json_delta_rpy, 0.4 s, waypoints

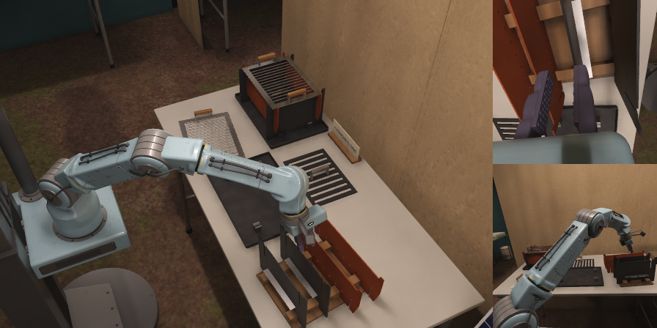R 580 -480 202, 7 -34 -94, -99 -11 -4, 23. Base. Camera 161 -1140 1300, 27 65 -72, 91 -40 -2

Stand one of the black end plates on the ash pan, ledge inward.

{"arm": {"position": {"x": 3.6, "y": -6.3, "z": -52.9}, "rotation": {"roll": -0.2, "pitch": -0.2, "yaw": 0.1}}}
